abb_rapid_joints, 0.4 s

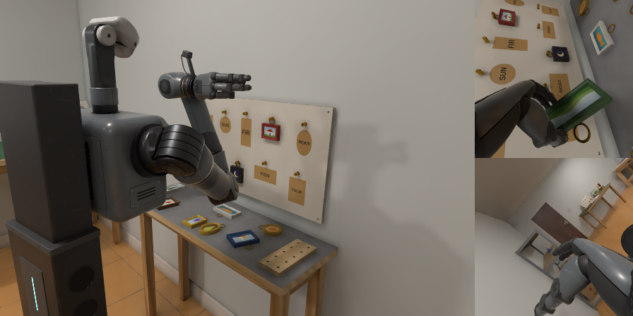R joints 51 0 -21 130 -116 -111 85, 289 -258 571, 62 -78 0, -78 -62 0, 96, tips 17 -10 123, 29 104 124, 6 104 124, -13 40 66. L joints 55 88 -71 116 32 -20 5, 654 264 231, 68 26 -68, -41 91 -7, 54, tips 17 -11 124, 27 -81 125, 6 -82 124, -13 -42 57. Torso joints 588. Base. Camera -431 -726 596, 80 54 -26, 56 -83 2
T_ROB_R: MoveAbsJ [50.8,-0.2,-20.6,130.5,-116.4,-110.9,84.9], vmax, fine, tool0;
T_ROB_R: g_MoveTo 96.0;
T_ROB_R: Set_thumb [16.7,-10.5,122.6];
T_ROB_R: Set_index [28.8,103.5,124.2];
T_ROB_R: Set_middle [5.6,104.4,124.2];
T_ROB_R: Set_ring [-13.1,40.2,66.4];
T_ROB_L: MoveAbsJ [55.3,87.7,-71.2,116.3,32.3,-20.3,4.8], vmax, fine, tool0;
T_ROB_L: g_MoveTo 54.4;
T_ROB_L: Set_thumb [17.2,-10.6,123.6];
T_ROB_L: Set_index [26.7,-81.4,124.8];
T_ROB_L: Set_middle [5.6,-81.5,124.2];
T_ROB_L: Set_ring [-13.5,-42.2,56.7];
Set_torso [588.2];
Set_base [0.0,0.0,0.0];

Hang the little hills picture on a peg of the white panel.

T_ROB_R: Set_thumb [16.8,-10.7,123.1];
T_ROB_R: Set_index [28.5,103.6,124.2];
T_ROB_R: Set_middle [5.6,104.5,124.1];
T_ROB_R: Set_ring [-13.1,40.2,66.5];
T_ROB_L: MoveAbsJ [63.4,90.9,-77.8,117.7,36.9,-15.0,-13.0], vmax, fine, tool0;
T_ROB_L: g_MoveTo 39.9;
T_ROB_L: Set_thumb [19.3,-34.8,120.5];
T_ROB_L: Set_index [25.7,-68.9,122.9];
T_ROB_L: Set_middle [5.6,-69.3,121.4];
T_ROB_L: Set_ring [-13.3,-41.5,57.5];
